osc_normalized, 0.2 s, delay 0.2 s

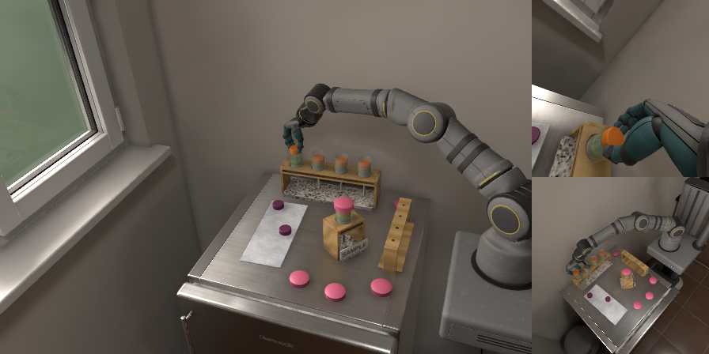R 658 -255 160, 0 0 -100, 85 -53 0, 29, tips 13 18 105, 18 59 105, 3 59 105. Base. Camera 177 933 906, 37 -75 -55, -92 -39 -8

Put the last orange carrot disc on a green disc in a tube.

[0.000, 0.000, 0.000, 0.000, 0.000, 0.000, 0.19, -0.001, -0.008, 0.001, 0.001, 0.010, 0.002, 0.000, 0.010, 0.001, 0.000, 0.000, 0.000]
